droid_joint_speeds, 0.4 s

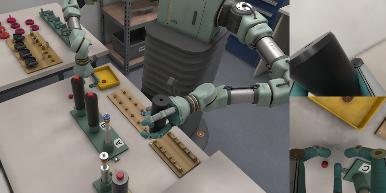R joints 79 53 -103 107 -128 85 147, 450 -285 44, 0 0 -100, 41 91 0, 33, tips 0 -25 133, 21 12 132, -21 12 133. L joints 81 56 -97 113 -17 -43 -149, 654 191 321, 92 -40 0, -40 -92 0, 31, tips 0 -15 122, 19 -14 147, -28 -14 147. Torso joints 326. Base. Camera 1047 434 871, -61 -39 -69, -59 81 7

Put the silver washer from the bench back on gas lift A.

[-0.02, 0.00, 0.00, -0.01, -0.01, -0.02, 0.00, 0.76, 0.000, 0.000, 0.000, 0.000, 0.000, 0.000, 0.000, 0.000, 0.000, 0.00, 0.00, 0.00, 0.00, 0.00, 0.00, 0.00, 0.74, 0.000, 0.000, 0.000, 0.000, 0.000, 0.000, 0.000, 0.000, 0.000, 0.000, 0.000, 0.000, 0.000]
